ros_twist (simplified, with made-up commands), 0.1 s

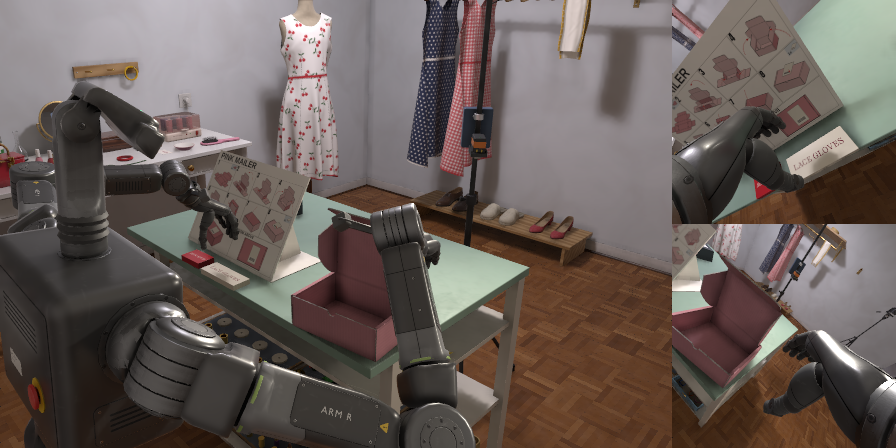R 524 -168 1033, 21 18 -96, 89 37 26, 84, tips 15 -3 124, 21 96 125, 4 96 125, -12 97 122, -28 97 106. L 517 473 909, 0 0 -100, -100 -4 0, 81, tips 15 1 124, 21 -94 126, 4 -95 126, -12 -95 121, -28 -96 107. Base. Camera -204 -765 1516, 63 68 -37, 73 -68 0

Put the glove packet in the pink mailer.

right_twist: {linear: {x: 0.000, y: 0.000, z: 0.000}, angular: {x: 0.00, y: 0.00, z: 0.00}}
right_gripper: {position: 0.084}
right_thumb: {thumb_x: 0.000, thumb_y: 0.000, thumb_z: 0.000}
right_index: {index_x: 0.000, index_y: 0.000, index_z: 0.000}
right_middle: {middle_x: 0.000, middle_y: 0.000, middle_z: 0.000}
right_ring: {ring_x: 0.000, ring_y: 0.000, ring_z: 0.000}
right_little: {little_x: 0.000, little_y: 0.000, little_z: 0.000}
left_twist: {linear: {x: -0.010, y: -0.053, z: -0.179}, angular: {x: 0.00, y: 0.00, z: 0.00}}
left_gripper: {position: 0.081}
left_thumb: {thumb_x: 0.000, thumb_y: 0.000, thumb_z: 0.000}
left_index: {index_x: 0.000, index_y: 0.000, index_z: 0.000}
left_middle: {middle_x: 0.000, middle_y: 0.000, middle_z: 0.000}
left_ring: {ring_x: 0.000, ring_y: 0.000, ring_z: 0.000}
left_little: {little_x: 0.000, little_y: 0.000, little_z: 0.000}
cmd_vel: {linear: {x: 0.000, y: 0.000}, angular: {z: 0.00}}
